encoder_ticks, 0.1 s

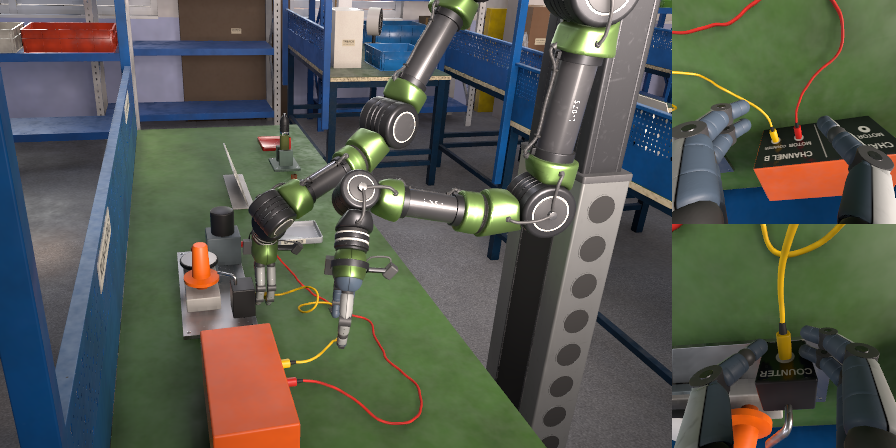R joints -25 29 43 -37 -88 -58, 575 -70 852, 6 0 -100, -1 100 0, 35, tips 0 -27 145, 12 26 146, -12 24 146. L joints -8 -3 103 -39 -90 -100, 475 237 952, 6 -2 -100, 27 96 0, 74, tips 0 46 146, 12 -45 147, -12 -45 147. Torso joints 787. Base. Camera 750 1144 1571, -25 -88 -41, -97 26 4
1766,2376,2536,1624,1046,1388,35,0,-27,145,12,26,146,-12,24,146,1962,2016,3219,1605,1025,910,74,0,46,146,12,-45,147,-12,-45,147,787,0,0,2048

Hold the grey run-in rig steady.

1766,2379,2532,1625,1047,1391,80,0,-47,145,12,46,146,-12,60,143,1962,2016,3220,1605,1025,910,75,0,46,146,12,-46,147,-12,-45,147,787,0,0,2048
